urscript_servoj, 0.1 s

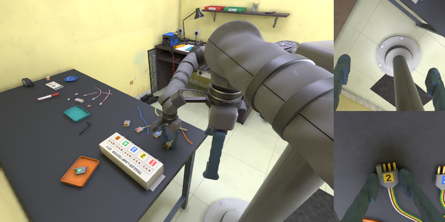R joints 72 60 -92 113 -133 92 -9, 449 -296 15, 0 0 -100, 60 -80 0, 32. L joints 104 19 -85 108 -114 117 -154, 416 -1 292, 0 0 -100, -43 -90 0, 124. Camera 589 241 629, -18 -78 -60, -97 23 -1
servoj([1.2510, 1.0447, -1.6144, 1.9685, -2.3243, 1.6001, -0.1638]) # right
rq_move(190) # right
servoj([1.8123, 0.3288, -1.4811, 1.8767, -1.9823, 2.0370, -2.6952]) # left
rq_move(0) # left

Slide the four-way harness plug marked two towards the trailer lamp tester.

servoj([1.2532, 1.0450, -1.6143, 1.9705, -2.3246, 1.6030, -0.1636]) # right
rq_move(254) # right
servoj([1.8137, 0.3554, -1.4821, 1.8962, -1.9797, 2.0373, -2.7023]) # left
